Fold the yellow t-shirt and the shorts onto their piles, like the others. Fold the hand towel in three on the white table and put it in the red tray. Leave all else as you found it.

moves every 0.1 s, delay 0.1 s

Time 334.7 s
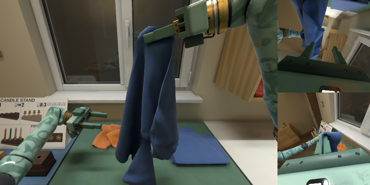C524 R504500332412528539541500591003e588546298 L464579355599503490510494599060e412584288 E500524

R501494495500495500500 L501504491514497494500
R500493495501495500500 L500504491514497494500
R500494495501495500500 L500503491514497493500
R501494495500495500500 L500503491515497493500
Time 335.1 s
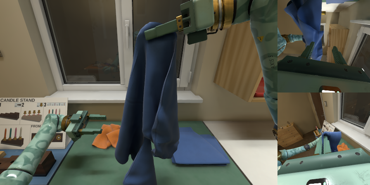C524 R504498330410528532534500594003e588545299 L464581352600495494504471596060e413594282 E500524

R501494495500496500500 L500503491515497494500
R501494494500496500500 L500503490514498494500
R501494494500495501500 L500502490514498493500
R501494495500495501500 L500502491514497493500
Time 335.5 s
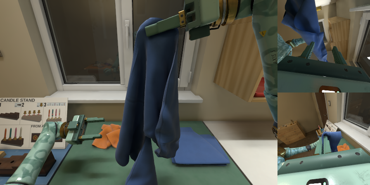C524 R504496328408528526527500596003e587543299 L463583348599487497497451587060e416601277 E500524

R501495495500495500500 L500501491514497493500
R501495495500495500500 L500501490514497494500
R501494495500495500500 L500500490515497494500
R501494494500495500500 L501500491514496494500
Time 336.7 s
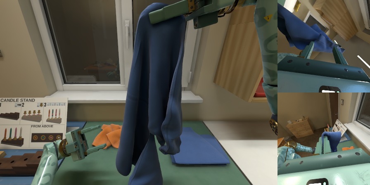C524 R505490323404527507507500600003e584539299 L466584338593463501466415541063e429613266 E500524

R501495495500495500500 L509499491514494495500
R501495495500495500500 L510499491514494494500
R500495495500495500500 L510498492513495494500e522503495
R500495495500496500500 L510498492512495495500
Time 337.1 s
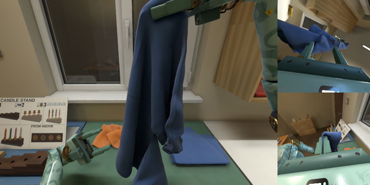C524 R506488321404528500500500600003e583538299 L470584335590455502456412520063e437616263 E500524

R501496495500496500500 L509499493511495496500
R501497496 L506499495508496497500
R500497497500498501500 L504499497505498498500
L502499498503499499500
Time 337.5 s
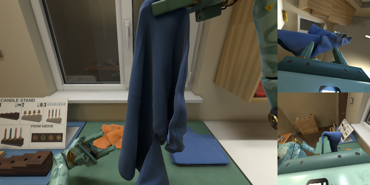C524 R506487320404528494494500600003e582536299 L473583332586450501450414502063e444617261 E500524

R500499499
L500499499
hold
hold
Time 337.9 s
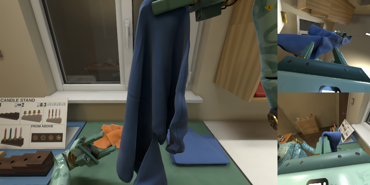C524 R506487319404527494493500600003e582536299 L474583332586449500449414500063e445617261 E500524

hold
hold
hold
hold
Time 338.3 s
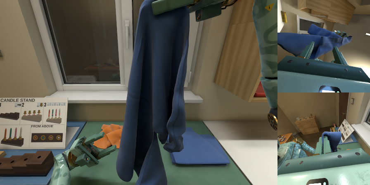C524 R506487319404527494493500600003e582536299 L474583332586449500449414500063e445617261 E500524

hold
hold
hold
hold
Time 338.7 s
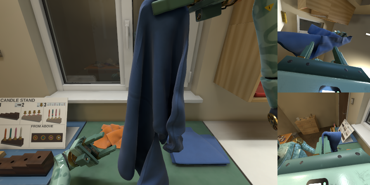C524 R506487319404527494493500600003e582536299 L474583332586449500449414500063e445617261 E500524

hold
hold
hold
hold
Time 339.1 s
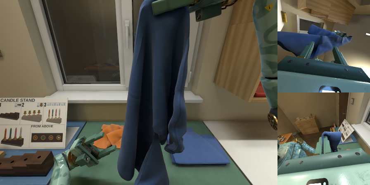C524 R506487319404527494493500600003e582536299 L474583332586449500449414500063e445617261 E500524

hold
hold
hold
hold
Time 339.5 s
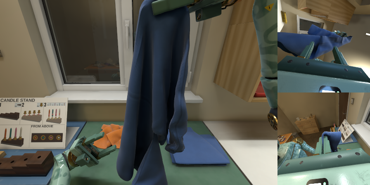C524 R506487319404527494493500600003e582536299 L474583332586449500449414500063e445617261 E500524

hold
hold
hold
hold
hold
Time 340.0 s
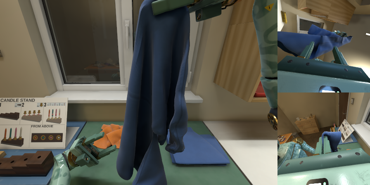C524 R506487319404527494493500600003e582536299 L474583332586449500449414500063e445617261 E500524

hold
hold
hold
hold
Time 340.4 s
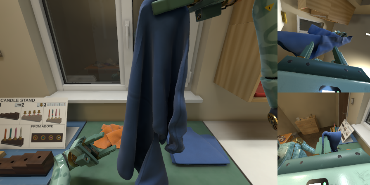C524 R506487319404527494493500600003e582536299 L474583332586449500449414500063e445617261 E500524

hold
hold
hold
hold
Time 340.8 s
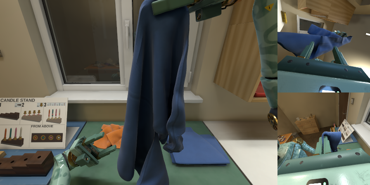C524 R506487319404527494493500600003e582536299 L474583332586449500449414500063e445617261 E500524

hold
hold
hold
hold
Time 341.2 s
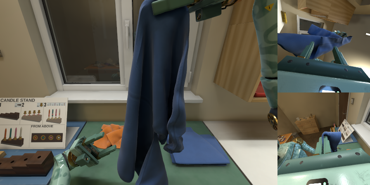C524 R506487319404527494493500600003e582536299 L474583332586449500449414500063e445617261 E500524

hold
hold
hold
hold
hold
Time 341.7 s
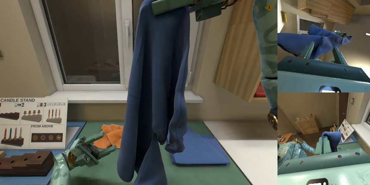C524 R506487319404527494493500600003e582536299 L474583332586449500449414500063e445617261 E500524

hold
hold
hold
hold
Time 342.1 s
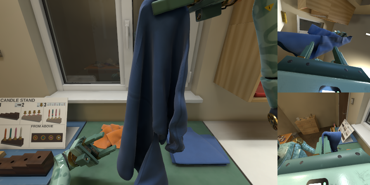C524 R506487319404527494493500600003e582536299 L474583332586449500449414500063e445617261 E500524

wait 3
L503498498
L505496497
L508494497
L511493496
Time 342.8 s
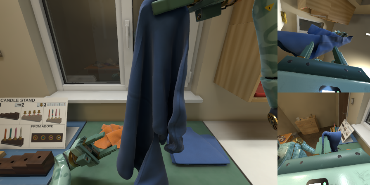C524 R506487319404527494493500600003e582536299 L475582331586449500449414500063e447617260 E500524

L514491495
L516490495500501500500
L517490496
L517490497
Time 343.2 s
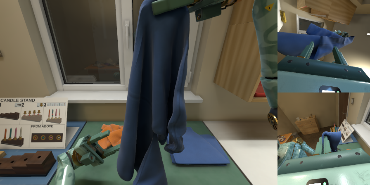C524 R506487319404527494493500600003e582536300 L482578329586449499449414500063e451617259 E500524

L516489498
L516489498e507499498
L517489499e502500498
L517490499e499501499
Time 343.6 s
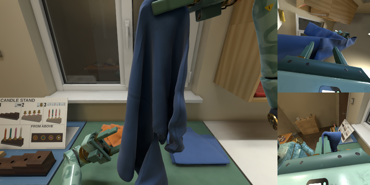C524 R506487319404527494493500600003e582536299 L488575329586449499449414500063e454616259 E500524

L517490499e499501499
L516490499e499500500
L515490499e502499500
L513492499e501500501
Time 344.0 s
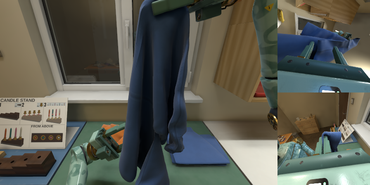C524 R506487319404527494493500600003e582536299 L496570329586449499449414500063e454616259 E500524

L510493499e499500501
L506495500e497500501
L503497500
hold
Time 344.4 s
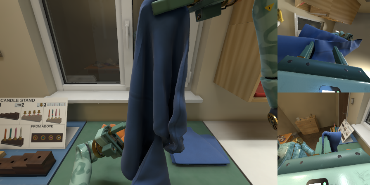C524 R506487319404527494493500600003e582536299 L500568329586449499449414500063e454616259 E500524

hold
L500500499500500500487
hold
hold
